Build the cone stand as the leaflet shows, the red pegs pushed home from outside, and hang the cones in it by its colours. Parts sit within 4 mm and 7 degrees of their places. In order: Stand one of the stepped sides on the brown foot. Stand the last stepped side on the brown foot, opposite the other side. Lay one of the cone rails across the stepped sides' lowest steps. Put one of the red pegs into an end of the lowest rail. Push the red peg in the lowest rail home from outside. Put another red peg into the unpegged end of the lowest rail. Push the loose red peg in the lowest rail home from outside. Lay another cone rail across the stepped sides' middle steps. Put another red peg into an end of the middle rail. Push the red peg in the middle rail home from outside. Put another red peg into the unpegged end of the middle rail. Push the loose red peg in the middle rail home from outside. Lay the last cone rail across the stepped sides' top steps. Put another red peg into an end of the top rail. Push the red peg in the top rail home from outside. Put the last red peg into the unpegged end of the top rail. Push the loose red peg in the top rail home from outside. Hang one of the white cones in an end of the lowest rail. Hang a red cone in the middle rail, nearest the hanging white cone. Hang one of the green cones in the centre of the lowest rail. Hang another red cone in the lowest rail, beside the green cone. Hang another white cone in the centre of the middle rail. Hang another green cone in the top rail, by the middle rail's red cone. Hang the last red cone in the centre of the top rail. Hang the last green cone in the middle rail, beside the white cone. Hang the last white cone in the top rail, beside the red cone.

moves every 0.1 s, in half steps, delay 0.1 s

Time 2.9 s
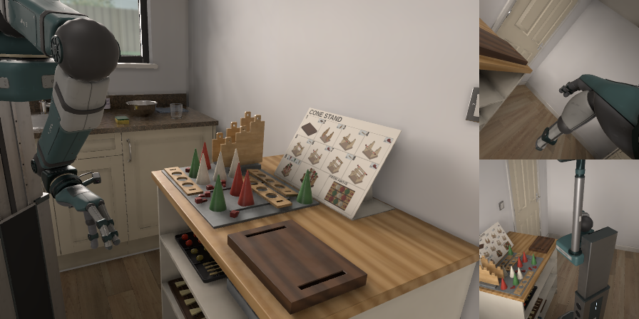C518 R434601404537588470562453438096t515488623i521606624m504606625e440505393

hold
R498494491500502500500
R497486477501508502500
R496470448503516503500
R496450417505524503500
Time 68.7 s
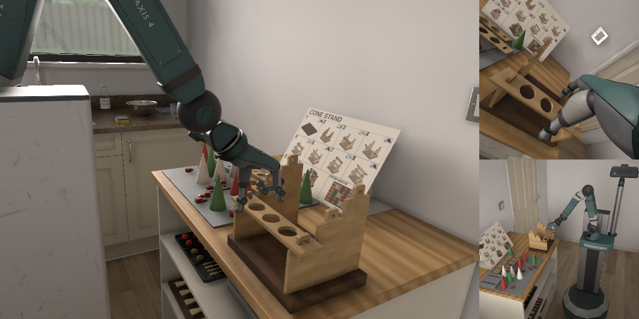C518 R515575408510599503592490539050t515502627i515590625m507544574e436456372

R468476486t500504498i500487500
R483486494t500510500i500488500
R494494499t500513500i500488500
Rt500512500i500491500
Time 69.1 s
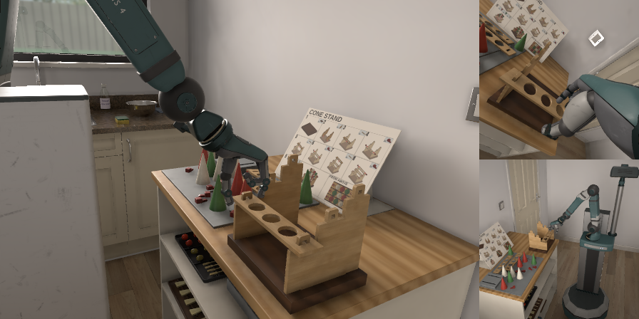C518 R509571405510599503592490539033t515510624i515573625m507544574e426454368

Rt500510500i500496500
R500500500t500510500i500497500
Rt500507500i500501500
Rt500503499i500493499m500500499
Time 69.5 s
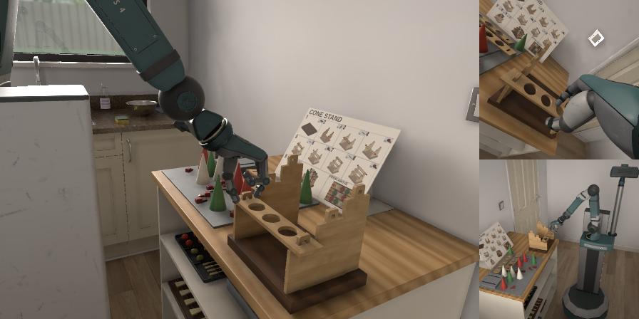C518 R509571405510599503592490539017t515523624i515566625m507544574e425454368

Rt500504500i500499500m499500500
Rt500506499i501495499m500500499 B502500500
Rt501513497i502489497m500500497 B507500500
Rt500501500i500499500m500500501 B514500499
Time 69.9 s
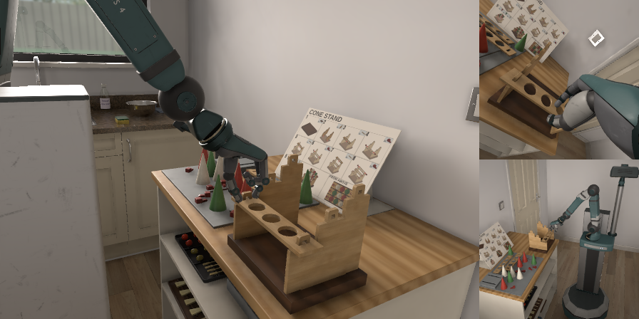C518 R509571406510599503592490539008t515529624i516562625m506544573e425454368

Ri499506501 B521500498
Rm500500502 B527500498
B533500498
B539500497
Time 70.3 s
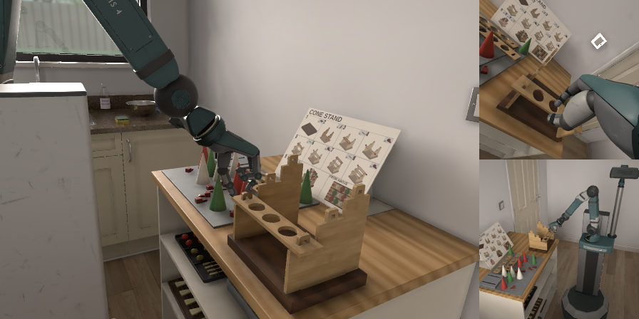C518 R504571414510599503592490538010t515529624i516564625m506544575e422454375

B546500497
B551500496
B556500496
B560500495
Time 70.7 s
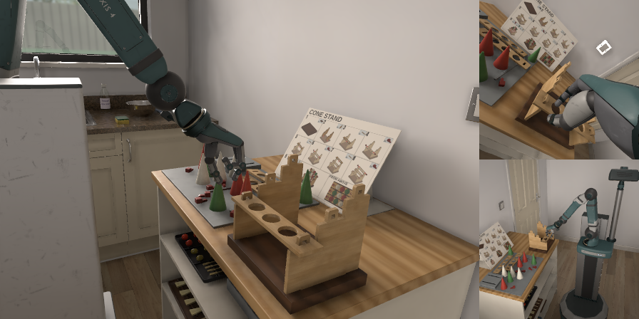C518 R496571431510599503592490538010t515529624i515565625m506544575e413454392

B564500496
B568500495
B570500495
B573499494
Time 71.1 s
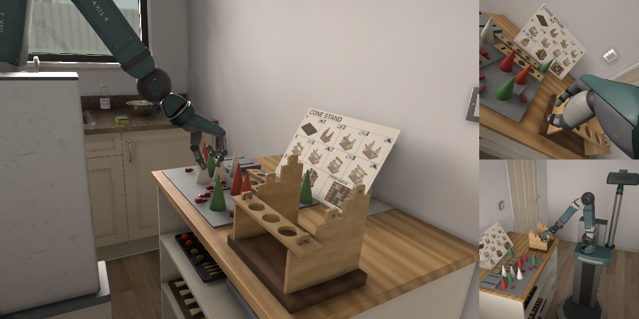C518 R484571454510599502593490536010t515529624i515565625m506544575e402454415

B573499495
B575500496
B575500497
B575500495
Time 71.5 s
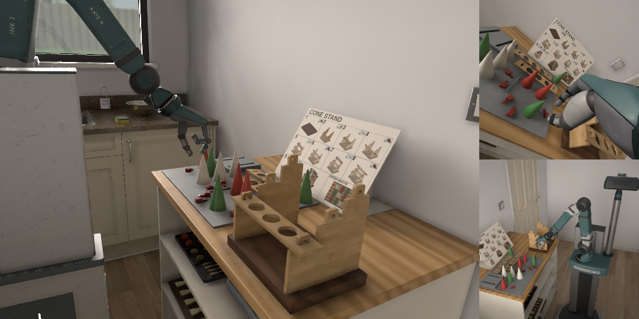C518 R472571481510599502593490535010t515529624i515565625m506544575e388454443

B573499494
B572499495
B570500496
B567500498
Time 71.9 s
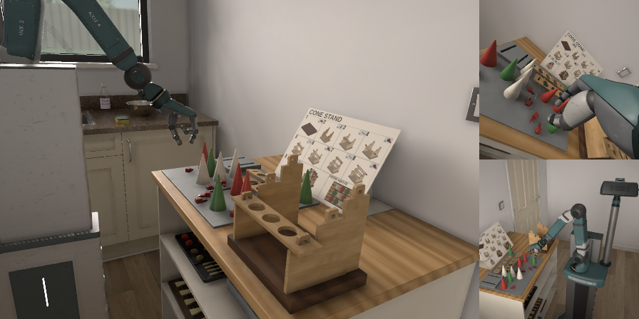C518 R460571508510599502594490533010t515529624i515565625m506544575e376454472

B564500496
B560500495
B555500496
B550500496
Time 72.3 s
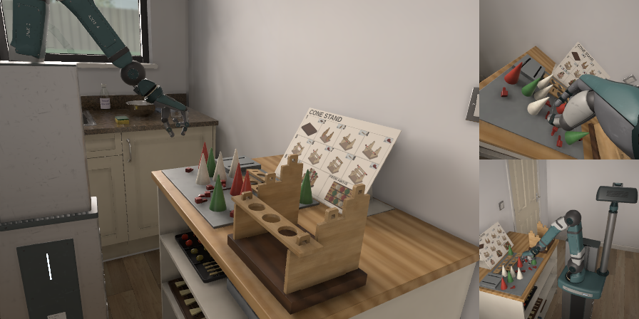C518 R450571529510599502594490533010t515529624i515565625m506544575e364454497

B545500497
B538500497
B532500497
B526500498
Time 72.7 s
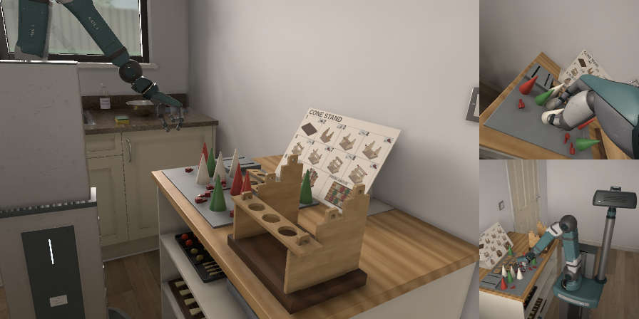C518 R442571548510599502594490532010t515529624i515565625m506544575e357454515

B520500499
B513500499
hold
hold
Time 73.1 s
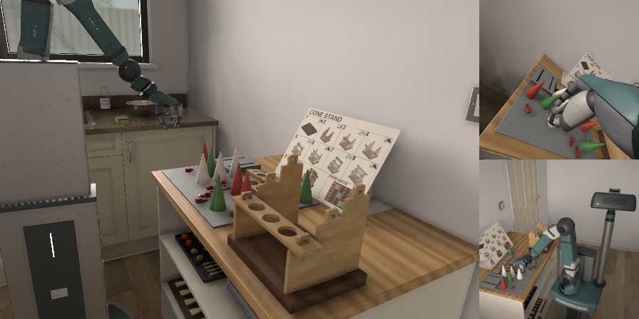C518 R440571554510599502594490531010t515529624i515565625m506544575e353454523

hold
hold
hold
hold
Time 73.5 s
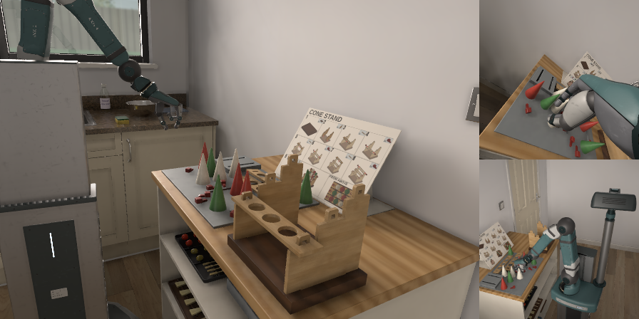C518 R440571554510599502594490531010t515529624i515565625m506544575e353454523

hold
R504510501506508501500
R508524500513516505500
R515548499525532508500
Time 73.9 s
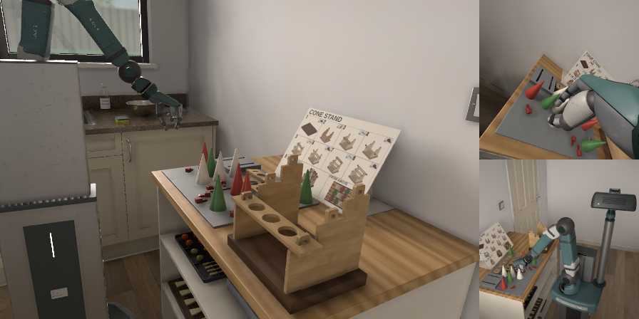C518 R440572554509599504596490528010t515529624i515565625m506544575e354454523

R519566498535544508500
R521580497544550506500
R522586495547552501500
R521588497548550497500
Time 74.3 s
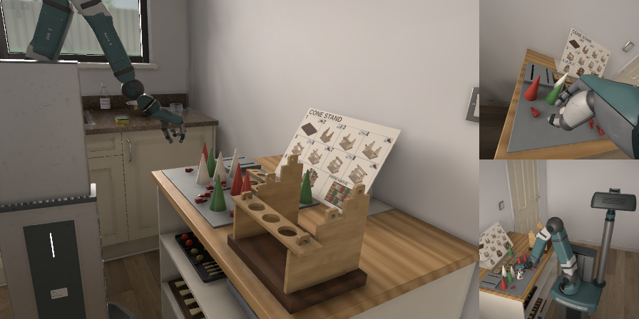C518 R443584555508597524600492499011t515529624i515565625m506544575e371458527

R519590496547546493500
R519586496544538490500
R517578498540532487500
R513556499530522489500
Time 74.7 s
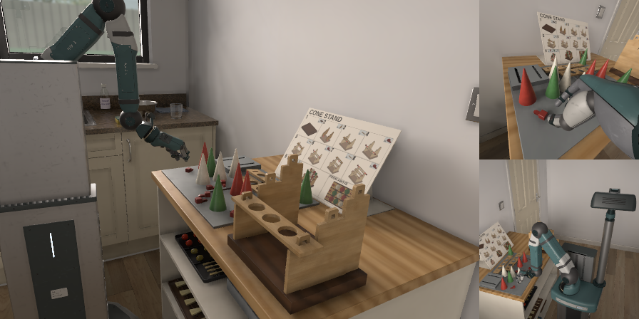C518 R449604555525581553592496462011t515529624i515565625m506544575e398474534

R507536498518512492500
R502516499509506496500
hold
hold
